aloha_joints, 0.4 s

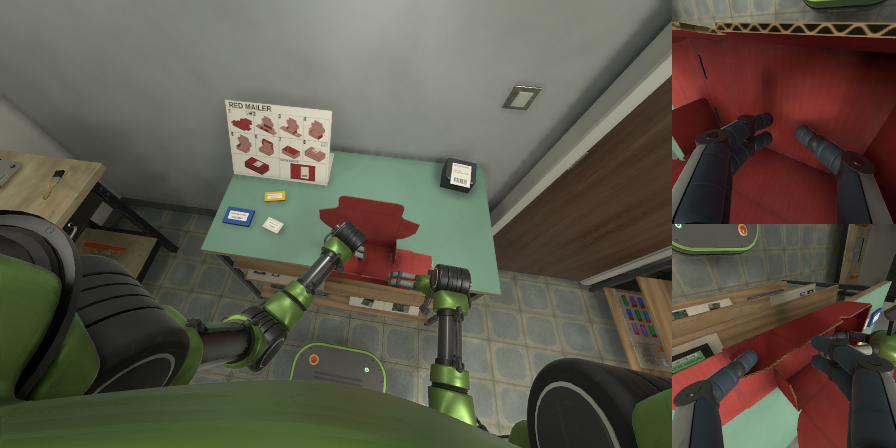R joints 2 -17 108 -2 -81 -85, 393 -154 73, 21 60 -77, -2 79 61, 59, tips 0 -38 145, 12 38 147, -12 37 146. L joints -28 4 82 -20 -85 -58, 483 10 28, 19 -39 -90, 6 92 -39, 24, tips 0 21 145, 12 -20 147, -12 -20 147. Torso joints 796. Base. Camera 92 9 935, 49 8 -87, 17 -99 0
[-0.482, 0.075, 1.424, -0.350, -1.478, -1.009, 0.19, 0.000, 0.021, 0.145, 0.012, -0.020, 0.147, -0.012, -0.020, 0.147, 0.041, -0.304, 1.892, -0.040, -1.413, -1.487, 0.47, 0.000, -0.038, 0.145, 0.012, 0.038, 0.147, -0.012, 0.037, 0.146, 0.796, 0.000, 0.000, 0.000]

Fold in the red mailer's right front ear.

[-0.475, 0.076, 1.390, -0.344, -1.450, -1.008, 0.41, 0.000, 0.050, 0.149, 0.012, -0.020, 0.147, -0.012, -0.020, 0.147, -0.061, -0.116, 1.726, -0.020, -1.471, -1.537, 0.47, 0.000, -0.039, 0.145, 0.012, 0.037, 0.147, -0.012, 0.037, 0.146, 0.795, 0.000, 0.000, 0.000]
